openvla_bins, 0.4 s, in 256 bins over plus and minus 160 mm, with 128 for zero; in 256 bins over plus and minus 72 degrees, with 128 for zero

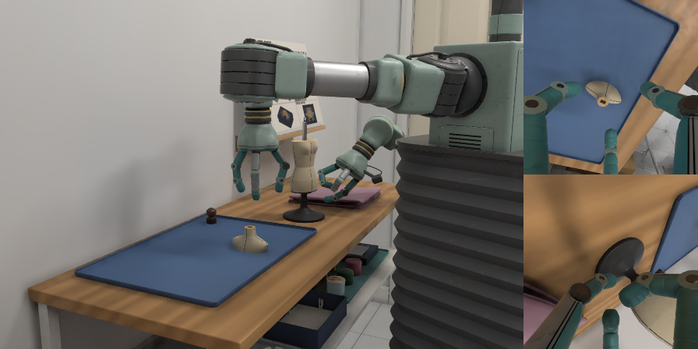R 184 64 1452, -61 79 -5, -73 -58 -36, 10, tips 0 0 147, 16 10 108, -17 10 108. L -7 33 1185, 1 98 19, 91 -9 40, 82, tips 0 49 147, 42 -24 147, -43 -25 146. Base. Camera 1228, -1 -98 -19

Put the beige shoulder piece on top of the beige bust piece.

128 128 128 128 128 128 17 128 128 128 128 128 128 128 128 128 120 152 115 128 126 127 148 128 128 128 128 128 128 128 128 128 128 128 128
